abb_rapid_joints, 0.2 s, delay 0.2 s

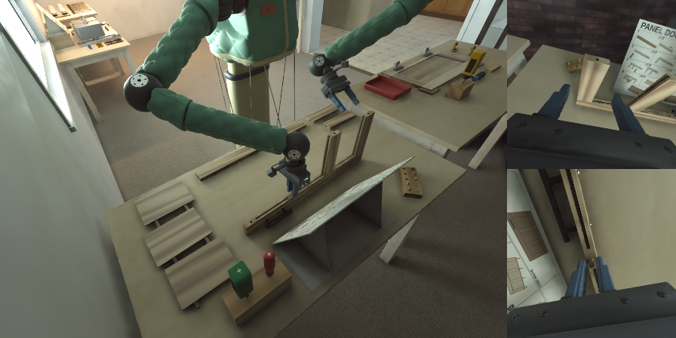R joints 61 58 -83 101 71 -75 -48, 722 -379 80, 0 0 -100, -100 -2 0, 17. L joints 93 21 -125 131 18 -95 -54, 623 -5 241, 85 2 -53, 2 -100 0, 71. Torso joints 830. Base. Camera 1168 -803 782, -62 37 -69, 57 82 -7
T_ROB_R: MoveAbsJ [60.6,58.4,-83.0,100.6,71.3,-75.2,-47.5], vmax, fine, tool0;
T_ROB_R: g_MoveTo 17.2;
T_ROB_L: MoveAbsJ [93.5,21.2,-124.7,130.8,18.4,-94.5,-54.0], vmax, fine, tool0;
T_ROB_L: g_MoveTo 70.6;
Set_torso [829.6];
Set_base [0.0,0.0,0.0];

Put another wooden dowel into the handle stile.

T_ROB_R: MoveAbsJ [61.4,58.9,-82.4,101.6,72.0,-76.5,-47.3], vmax, fine, tool0;
Set_base [0.1,0.0,0.0];
